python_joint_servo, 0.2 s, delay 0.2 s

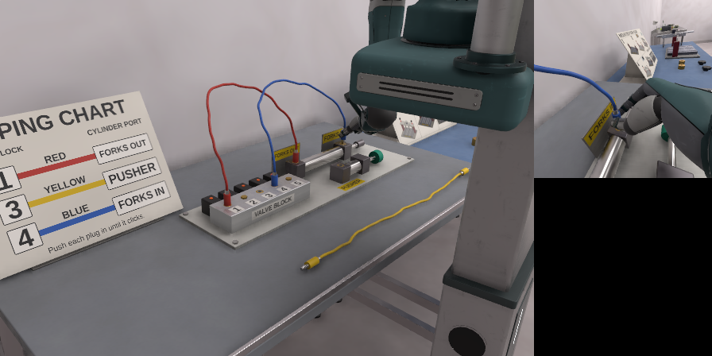R joints 50 79 110 -70 63, 423 -375 936, 77 -8 -64, -9 -100 2, 3, tips 17 34 125, 16 59 126, 7 45 63. Torso joints 900. Base. Camera -218 873 1403, 55 -73 -41, -80 -60 1
arm.servo_j([0.872, 1.381, 1.925, -1.217, 1.091])
arm.gripper.move(0.003)
arm.move_thumb(0.017, 0.034, 0.125)
arm.move_index(0.016, 0.059, 0.126)
arm.move_middle(0.007, 0.045, 0.063)
torso.move(0.900)
base.move(0.000, 0.000, 0.000)

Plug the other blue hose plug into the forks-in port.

arm.servo_j([0.870, 1.389, 1.920, -1.219, 1.093])
arm.gripper.move(0.000)
arm.move_thumb(0.019, 0.053, 0.118)
arm.move_index(0.020, 0.039, 0.118)
